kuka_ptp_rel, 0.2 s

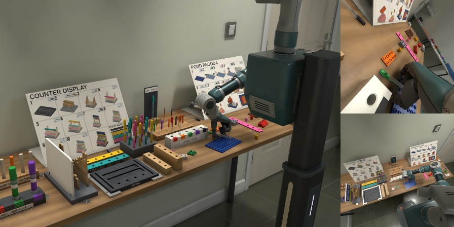R joints 73 29 -109 99 66 -104 157, 425 -141 2, -20 -1 -98, 12 -99 -1, 11, tips 18 29 106, 17 66 108, 7 43 74, -10 40 66, -21 39 59. Torso joints 709. Base. Camera -707 1146 785, 71 -60 -37, -64 -77 4

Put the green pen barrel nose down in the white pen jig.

GRIP(3.9)
SET_thumb({thumb_x 0.0, thumb_y 5.2, thumb_z 0.0})
SET_index({index_x 1.2, index_y -5.0, index_z 0.1})
